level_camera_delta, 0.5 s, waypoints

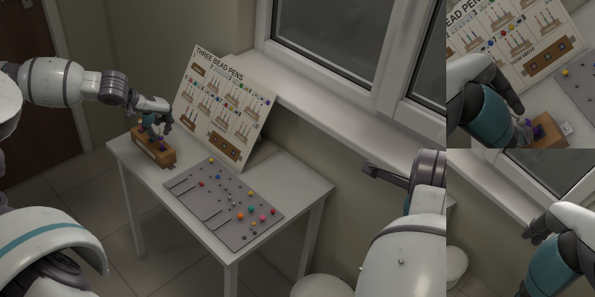R 345 648 507, -1 100 -1, 64 1 77, 119, tips 21 -14 152, 30 130 154, 6 130 155. L -208 972 1156, 3 100 2, -80 4 -60, 9, tips 22 -37 153, 23 -79 155, 9 -54 87. Base. Camera 1823, 0 67 74, 100 0 0

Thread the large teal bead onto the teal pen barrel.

R500500500 L500489500500500500501t500500500i500500500m500501504 B500500500
